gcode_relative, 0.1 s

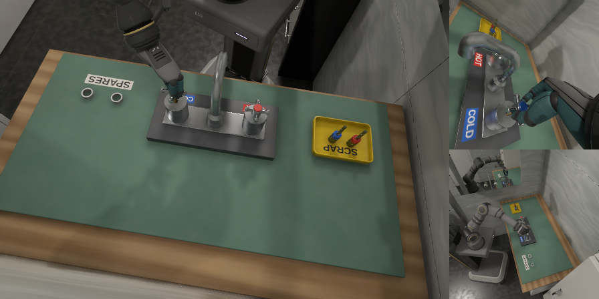R 513 122 141, 0 0 -100, 36 93 0, 9, tips 13 23 105, 13 52 105, 5 38 53. Base. Camera 752 372 616, -35 -16 -92, -53 85 5

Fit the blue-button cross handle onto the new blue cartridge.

G91 G1 X0.0 Y-0.3 Z-5.3 A0.0 B0.0 C0.0 S0.0
